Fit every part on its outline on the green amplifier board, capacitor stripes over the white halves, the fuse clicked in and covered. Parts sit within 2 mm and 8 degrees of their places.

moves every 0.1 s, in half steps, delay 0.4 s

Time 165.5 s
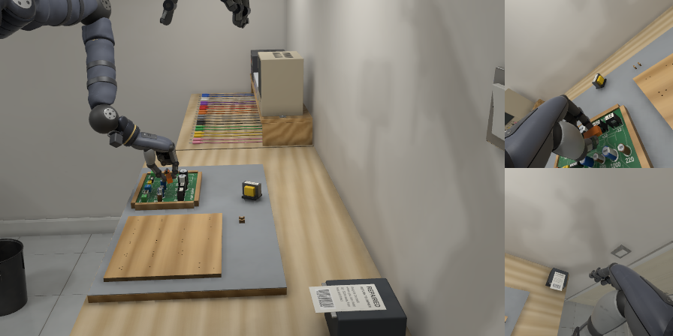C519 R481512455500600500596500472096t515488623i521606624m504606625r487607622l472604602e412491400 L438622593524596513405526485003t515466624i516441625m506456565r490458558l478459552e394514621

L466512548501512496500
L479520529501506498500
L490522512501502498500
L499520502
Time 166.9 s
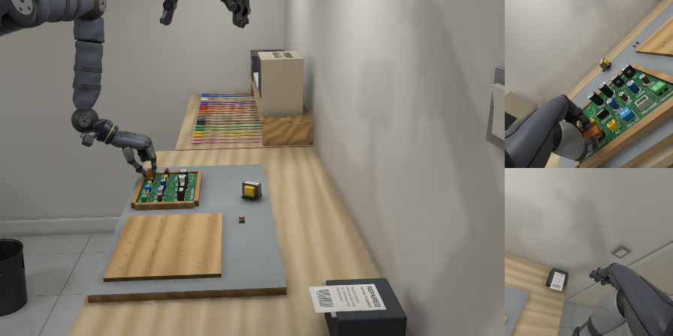C519 R481512455500600500596500472096t515488623i521606624m504606625r487607622l472604602e412491400 L425628612531595511405531500003t515466624i516441625m506456565r490458558l478459552e392513622

L501504502498500499500
L500502506494500500500
L500500506487500500500
L502500507484500499500
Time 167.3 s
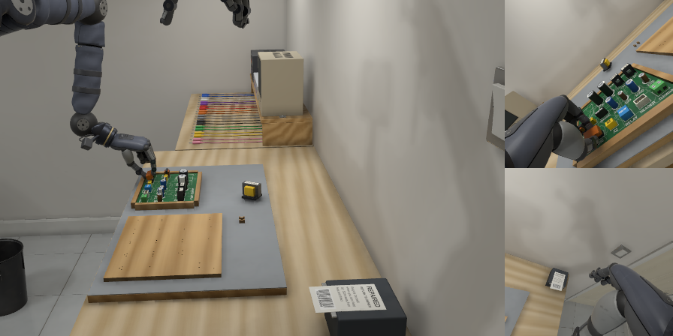C519 R481512455500600500596500472096t515488623i521606624m504606625r487607622l472604602e412491400 L424630613533594511406533498003t515466624i516441625m506456565r490458558l478459552e393516621

L503500505487500500500
L506500502494500506500
L510500501499500518500
L511500499501500530500
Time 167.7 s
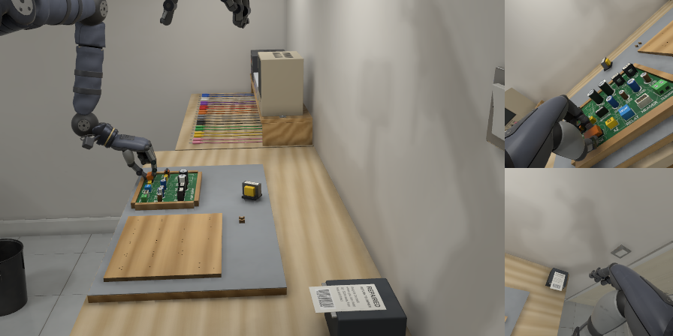C519 R481512455500600500596500472096t515488623i521606624m504606625r487607622l472604602e412491400 L425630613533594505406533496003t515466624i516441625m506456565r490458558l478459552e393516621

L510500501500500535500
L510500501500500535500e484462504
L504502499499500525500e484480504
L501502498498500512500
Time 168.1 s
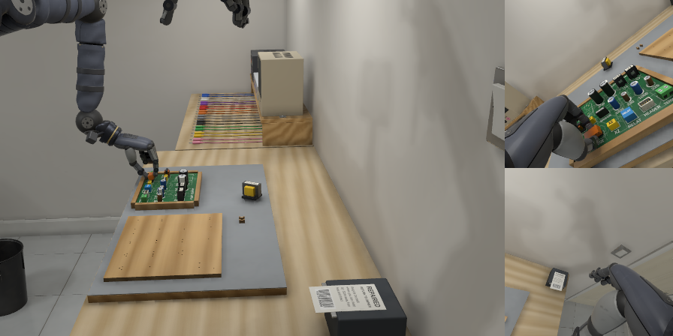C519 R481512455500600500596500472096t515488623i521606624m504606625r487607622l472604602e412491400 L426631614524597501403524495003t516466624i516441625m506456565r490458558l478459552e392511622

hold
hold
hold
L499504498504502499500
